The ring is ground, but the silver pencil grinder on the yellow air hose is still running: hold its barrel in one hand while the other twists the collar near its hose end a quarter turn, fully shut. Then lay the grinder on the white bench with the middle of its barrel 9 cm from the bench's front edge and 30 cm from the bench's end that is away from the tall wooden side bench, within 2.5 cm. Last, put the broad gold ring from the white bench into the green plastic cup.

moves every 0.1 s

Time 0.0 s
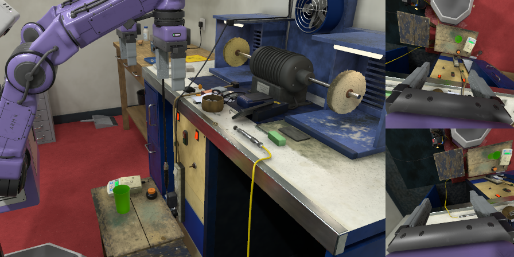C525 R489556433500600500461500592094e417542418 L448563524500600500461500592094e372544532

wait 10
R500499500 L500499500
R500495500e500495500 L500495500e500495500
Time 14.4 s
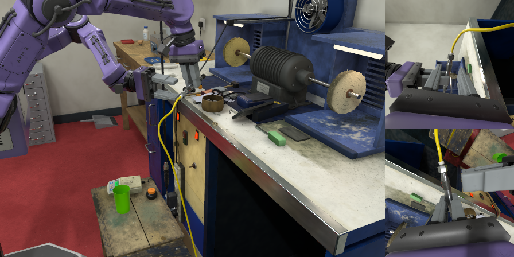C525 R503572483521598508413514548015e430509423 L490573476589503454505599516040e396541565

hold
hold
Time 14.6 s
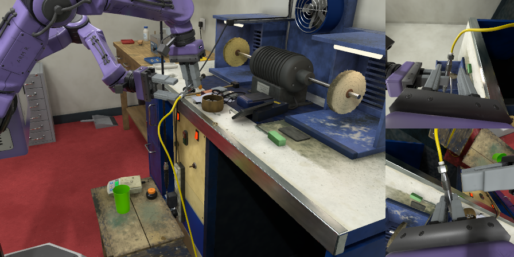C525 R503572483520598508413514548015e429509423 L490573477589503454505599516040e396541565

hold
hold
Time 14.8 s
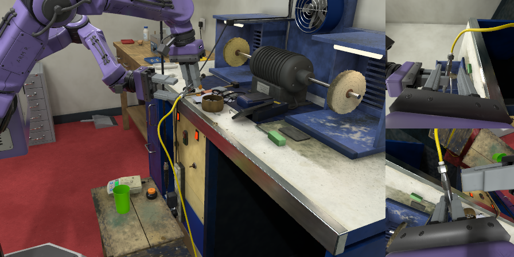C525 R503572483521598508413514548015e430509423 L490573476589503454505599516040e396541565

hold
hold
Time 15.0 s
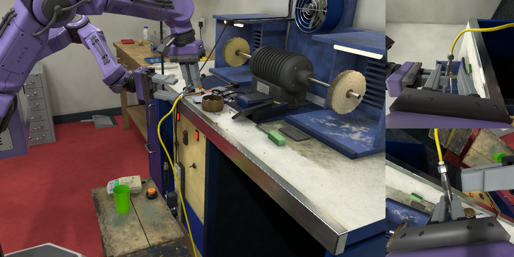C525 R503572483521598508413514548015e430509423 L490573476589503454505599516040e396541565

hold
hold
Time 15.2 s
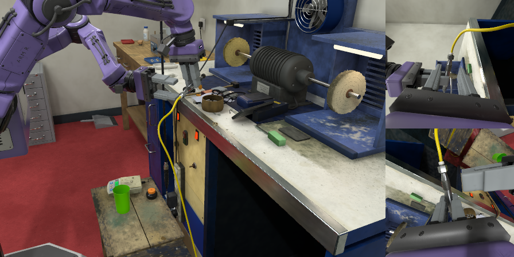C525 R503572483521598508413514547015e430509423 L490573476589503454505599516040e396541565

hold
hold
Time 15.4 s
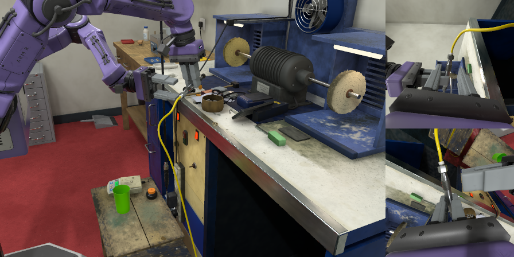C525 R503572483521598508413514547015e430509423 L490573476589503454505599516040e396541565

hold
hold
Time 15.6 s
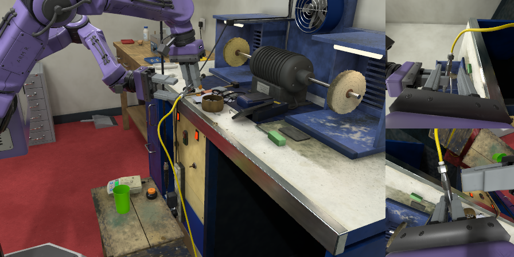C525 R503572483521598508413514547015e430509423 L490573476589503454505599516040e396541565

hold
hold
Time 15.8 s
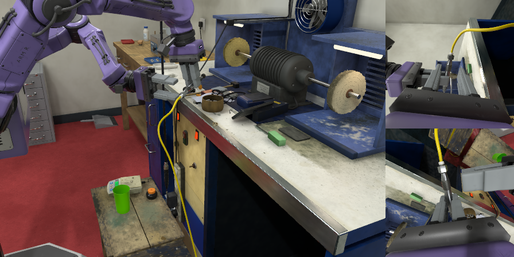C525 R503572483521598508413514547015e430509423 L490573476589503454505599516040e396541565

hold
hold
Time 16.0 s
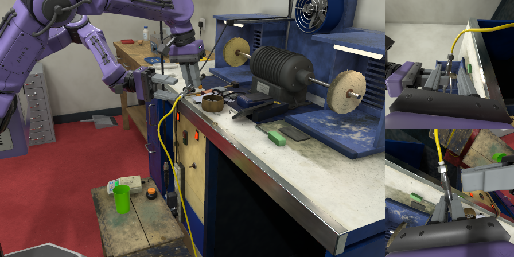C525 R503572483521598508413514547015e430509423 L490573476589503454505599516040e396541565

hold
hold
